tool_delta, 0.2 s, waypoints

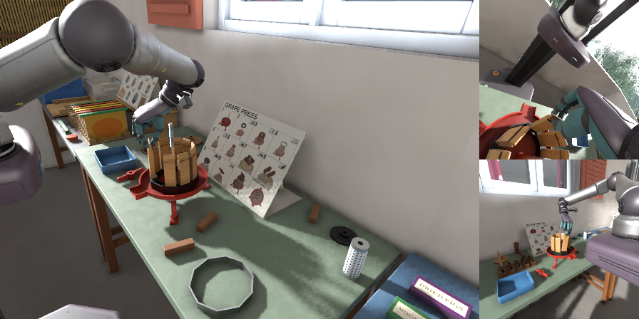R -250 342 749, -11 98 14, -94 -6 -34, 2, tips 15 37 124, 24 53 125, 6 54 125, -10 43 56, -22 42 51. Base. Camera 569, 2 46 89, 100 -5 0

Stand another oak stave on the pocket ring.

R499498501500499501498t502521492i497489495m499490495r500500500l501499501 B500500500
